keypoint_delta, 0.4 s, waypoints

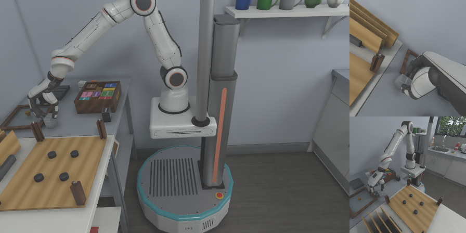R -607 598 922, 1 100 0, -100 1 1, 28, tips 22 43 175, 33 92 177, 9 92 177, -14 57 90, -30 56 82. Base. Camera 1441, -1 55 83, 100 1 0

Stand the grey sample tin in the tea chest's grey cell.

R520448540482500495515499510t501519495i499490498m500489496r500500494l501502495 B500500500
